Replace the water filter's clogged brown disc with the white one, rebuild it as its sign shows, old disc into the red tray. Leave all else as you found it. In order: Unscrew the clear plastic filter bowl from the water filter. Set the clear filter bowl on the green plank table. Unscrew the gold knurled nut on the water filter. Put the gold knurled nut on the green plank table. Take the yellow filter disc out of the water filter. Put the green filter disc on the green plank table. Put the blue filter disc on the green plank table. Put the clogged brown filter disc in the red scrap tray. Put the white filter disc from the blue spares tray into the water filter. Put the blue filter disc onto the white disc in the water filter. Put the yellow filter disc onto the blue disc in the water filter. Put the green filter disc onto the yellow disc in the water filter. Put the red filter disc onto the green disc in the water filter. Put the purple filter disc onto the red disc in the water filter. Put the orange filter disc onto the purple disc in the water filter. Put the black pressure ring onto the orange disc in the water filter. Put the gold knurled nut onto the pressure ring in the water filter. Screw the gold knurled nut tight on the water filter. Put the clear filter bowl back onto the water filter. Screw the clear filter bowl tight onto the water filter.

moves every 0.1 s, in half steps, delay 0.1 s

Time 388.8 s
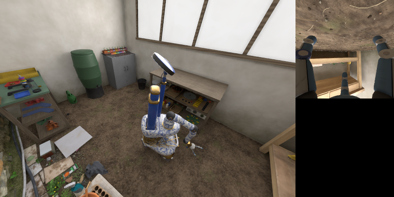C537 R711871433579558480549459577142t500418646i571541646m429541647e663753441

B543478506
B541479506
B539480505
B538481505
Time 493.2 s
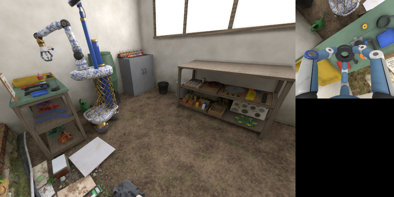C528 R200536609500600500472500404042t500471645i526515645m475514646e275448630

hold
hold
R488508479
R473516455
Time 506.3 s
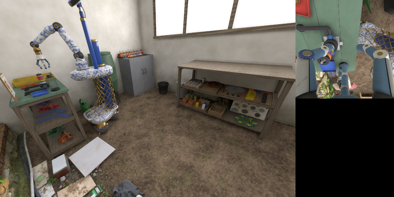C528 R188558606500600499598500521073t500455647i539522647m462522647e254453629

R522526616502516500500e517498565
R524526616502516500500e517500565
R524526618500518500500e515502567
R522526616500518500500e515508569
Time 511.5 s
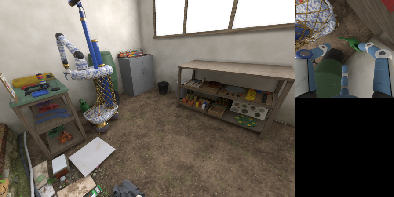C528 R204621668501600500407501536078t500453647i541523647m460524647e225479660

R499582494500390502500
R499582494500390500500
R497582494500390500500
R497584494500388500500
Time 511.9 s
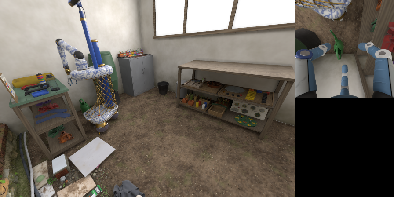C528 R204639667500600500411500454078t500453647i541523647m460524647e215496664

R499582494502390500500
R499582494502390500500
R497582492500390500500
R497582494500390500500e457588434
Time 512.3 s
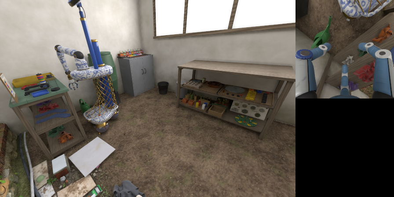C528 R203657665500600499474500403078t500453647i541523647m460524647e207513659

R499580494500392502500e459590416
R497570492502404500500
R496554496502424500500
R498530498502458502500
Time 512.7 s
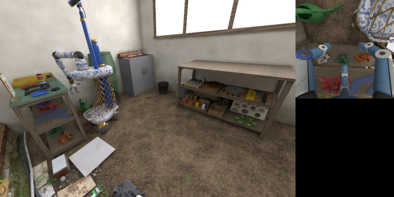C528 R203673664501600499544499410078t500453647i541523647m460524647e200531645

hold
R500500500
R500500500500500500500
hold
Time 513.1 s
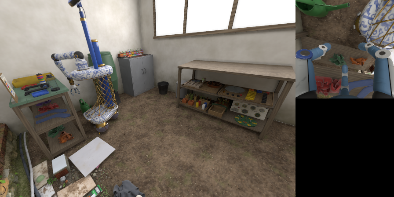C528 R203674664500600500550500413078t500453647i541523647m460524647e200533642

hold
R498476502500532500500
R498452504500564500500
R499432508500588500500
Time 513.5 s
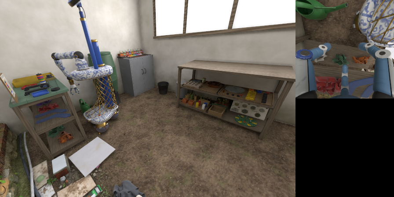C528 R203669664500600500528500404078t500453647i541523647m460524647e201527647

R499422508500602500500
R499416506498608500500
R499416506498610500500
R499416506500612500500
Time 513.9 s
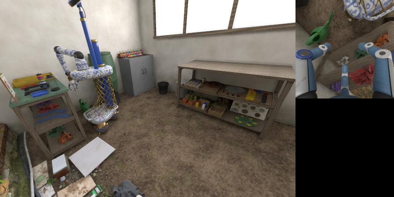C528 R202649666500600500442500418078t500453647i541523647m460524647e209508660

R499416506500612500500
R499416506498610500500
R499416506498610500500
R499418506498610500500
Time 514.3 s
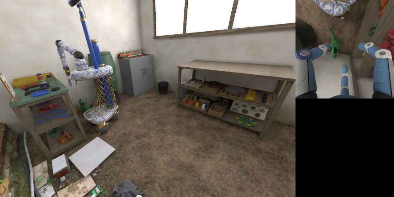C528 R202633667500600500402500478078t500453647i541523647m460524647e218490663

R499418506498608500500
R497418506500608500500
R497416506500610500500
R497416506500608500500
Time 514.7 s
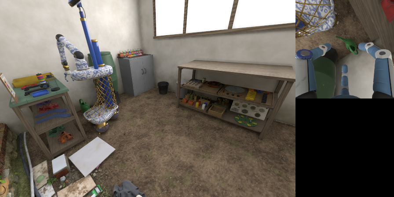C528 R201615668500600501418499557078t500453647i541523647m460524647e228476658

R497416506498608500500
R492408499498598500500
R485400490500582500500
R475392474502546500500
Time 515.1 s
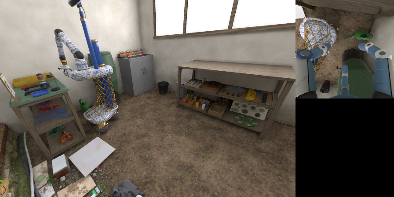C528 R200595668499600500477500597078t500453647i541523647m460524647e238463646

R466388461
R463388456500498498500
R465390451500494498500
R471398437500492498500
